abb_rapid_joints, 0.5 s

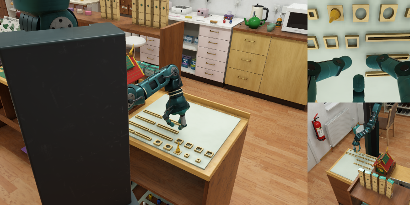R joints 69 32 67 -33 -102 -70, 215 -476 962, 14 -16 -98, 99 -2 15, 26, tips 0 -21 152, 19 11 152, -19 11 152. Torso joints 833. Base. Camera -599 68 1627, 77 -40 -50, -45 -89 2
MoveAbsJ [68.7,31.6,66.6,-32.7,-102.0,-69.6], vmax, fine, tool0;
g_MoveTo 26.4;
Set_thumb [0.0,-21.3,152.0];
Set_index [18.7,10.8,152.2];
Set_middle [-18.7,10.8,152.1];
Set_torso [833.4];
Set_base [0.0,0.0,0.0];

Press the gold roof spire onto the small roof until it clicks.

MoveAbsJ [71.9,28.2,68.0,-39.8,-100.8,-85.9], vmax, fine, tool0;
g_MoveTo 26.6;
Set_thumb [0.0,-21.2,151.9];
Set_index [18.9,10.7,152.2];
Set_middle [-18.4,11.0,152.0];
Set_base [0.2,0.0,0.0];
